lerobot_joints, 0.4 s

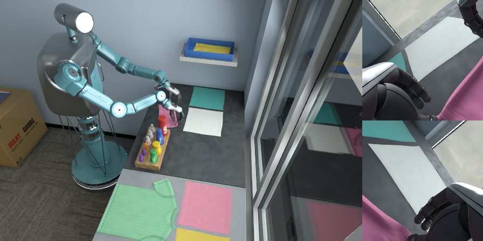R joints 48 5 -43 60 -1 -64 41, 627 -124 42, 3 -14 -99, 100 -6 4, 19, tips 15 30 125, 21 64 126, 4 64 126. L joints 46 4 -36 59 20 -52 19, 621 62 42, 0 -14 -99, -97 22 -3, 23, tips 15 -28 125, 21 -66 126, 4 -65 125. Torso joints 328. Base. Camera 529 -1372 1193, 7 73 -68, 100 -8 2
{"right_j1.pos": 47.7, "right_j2.pos": 5.0, "right_j3.pos": -43.2, "right_j4.pos": 60.5, "right_j5.pos": -1.1, "right_j6.pos": -64.4, "right_j7.pos": 41.5, "right_grip.pos": 20, "right_thumb_x.pos": 15.4, "right_thumb_y.pos": 29.9, "right_thumb_z.pos": 124.5, "right_index_x.pos": 20.7, "right_index_y.pos": 64.5, "right_index_z.pos": 125.8, "right_middle_x.pos": 3.9, "right_middle_y.pos": 64.1, "right_middle_z.pos": 125.6, "left_j1.pos": 45.9, "left_j2.pos": 4.2, "left_j3.pos": -36.1, "left_j4.pos": 59.3, "left_j5.pos": 20.4, "left_j6.pos": -51.9, "left_j7.pos": 19.0, "left_grip.pos": 24, "left_thumb_x.pos": 15.3, "left_thumb_y.pos": -27.9, "left_thumb_z.pos": 124.5, "left_index_x.pos": 21.4, "left_index_y.pos": -65.7, "left_index_z.pos": 125.6, "left_middle_x.pos": 4.0, "left_middle_y.pos": -65.4, "left_middle_z.pos": 125.3, "t1.pos": 327.9, "forward.pos": 0.0, "left.pos": 0.0, "turn_left.pos": 0.0}

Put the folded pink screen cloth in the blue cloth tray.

{"right_j1.pos": 47.6, "right_j2.pos": 4.7, "right_j3.pos": -43.3, "right_j4.pos": 59.2, "right_j5.pos": -1.4, "right_j6.pos": -63.2, "right_j7.pos": 41.7, "right_grip.pos": 20, "right_thumb_x.pos": 15.5, "right_thumb_y.pos": 29.5, "right_thumb_z.pos": 124.6, "right_index_x.pos": 20.7, "right_index_y.pos": 64.4, "right_index_z.pos": 125.8, "right_middle_x.pos": 3.9, "right_middle_y.pos": 64.0, "right_middle_z.pos": 125.7, "left_j1.pos": 46.2, "left_j2.pos": 3.8, "left_j3.pos": -36.2, "left_j4.pos": 57.3, "left_j5.pos": 21.0, "left_j6.pos": -50.4, "left_j7.pos": 18.0, "left_grip.pos": 24, "left_thumb_x.pos": 15.1, "left_thumb_y.pos": -28.0, "left_thumb_z.pos": 124.5, "left_index_x.pos": 21.3, "left_index_y.pos": -65.8, "left_index_z.pos": 125.6, "left_middle_x.pos": 4.0, "left_middle_y.pos": -64.6, "left_middle_z.pos": 125.4, "t1.pos": 327.9, "forward.pos": 0.1, "left.pos": 0.0, "turn_left.pos": 0.0}
